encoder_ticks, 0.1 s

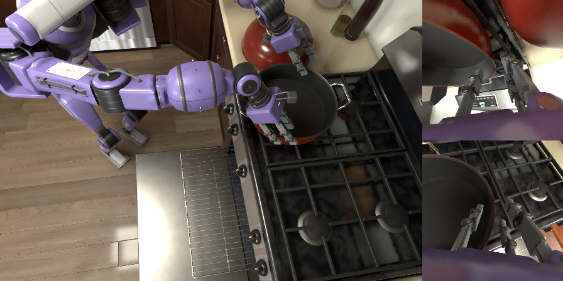R joints 141 24 -91 41 -92 58 38, 877 155 1052, 64 20 -75, 26 -97 -3, 46. L joints 135 91 -95 87 -105 59 -127, 790 429 1053, 67 19 -72, -34 94 -7, 46. Torso joints 308. Camera 886 -315 1800, -21 36 -91, 80 60 5
3647,2322,1016,2515,1000,2704,2482,46,3588,3086,973,3033,858,2719,604,46,308

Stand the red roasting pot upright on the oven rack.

3630,2321,1008,2523,989,2685,2495,46,3563,3084,969,3039,843,2693,621,46,308
